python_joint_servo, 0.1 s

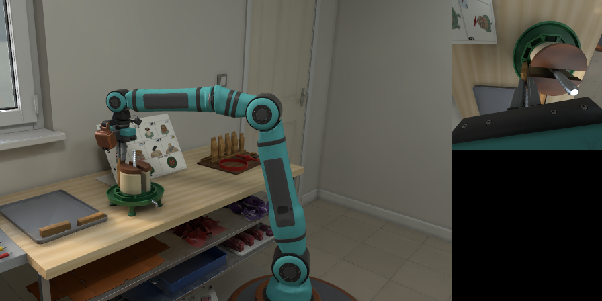R joints -35 9 86 0 84 -78, 633 397 192, 1 1 -100, -92 -39 -1, 6. Base. Camera -733 1117 671, 70 -66 -28, -68 -74 4
arm.servo_j([-0.606, 0.161, 1.493, 0.004, 1.471, -1.363])
arm.gripper.move(0.006)
base.move(0.000, 0.000, 0.000)

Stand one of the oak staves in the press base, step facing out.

arm.servo_j([-0.606, 0.161, 1.504, 0.004, 1.461, -1.363])
